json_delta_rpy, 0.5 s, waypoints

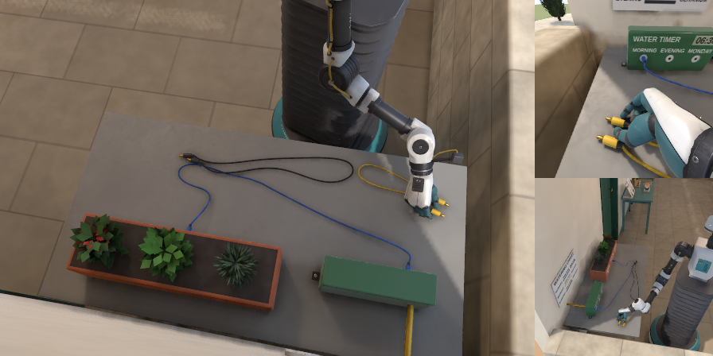R 504 -439 814, 57 3 -82, 5 -100 0, 10, tips 16 29 124, 15 64 125, 6 44 74, -10 40 66, -21 39 59. Base. Camera 302 -985 2075, -21 29 -93, 86 50 -4

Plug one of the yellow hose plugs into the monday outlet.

{"arm": {"position": {"x": -0.2, "y": -0.3, "z": -0.3}, "grip": 0.00, "thumb": {"thumb_x": -1.0, "thumb_y": 7.9, "thumb_z": 0.2}, "index": {"index_x": 1.2, "index_y": -9.0, "index_z": 0.2}, "middle": {"middle_x": -0.1, "middle_y": -0.4, "middle_z": -0.3}, "ring": {"ring_x": 0.0, "ring_y": -0.1, "ring_z": 0.0}, "little": {"little_x": 0.2, "little_y": 0.0, "little_z": 0.0}}, "base": {"forward": -0.2, "left": 0.1, "turn_left": 0.0}}
